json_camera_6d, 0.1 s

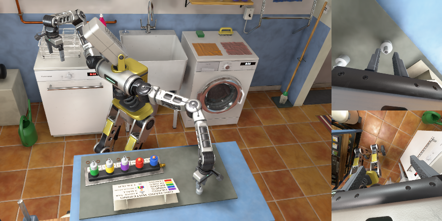R -644 -327 1682, -8 76 65, -75 -48 46, 110. L 182 385 1479, -8 76 65, -75 38 -54, 31. Base. Camera 1316, 8 -76 -65
{"right": {"position": [-0.644, -0.327, 1.682], "rotation": [-0.657, 0.450, -0.605, -0.749, -0.475, 0.461], "gripper": 0.110}, "left": {"position": [0.182, 0.385, 1.479], "rotation": [0.655, 0.529, -0.540, -0.752, 0.383, -0.537], "gripper": 0.031}, "base": [0.000, 0.000, 0.000]}

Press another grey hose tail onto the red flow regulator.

{"right": {"position": [-0.644, -0.327, 1.682], "rotation": [-0.657, 0.450, -0.604, -0.749, -0.475, 0.461], "gripper": 0.110}, "left": {"position": [0.181, 0.399, 1.491], "rotation": [0.655, 0.528, -0.540, -0.752, 0.383, -0.537], "gripper": 0.031}, "base": [0.000, 0.000, 0.000]}
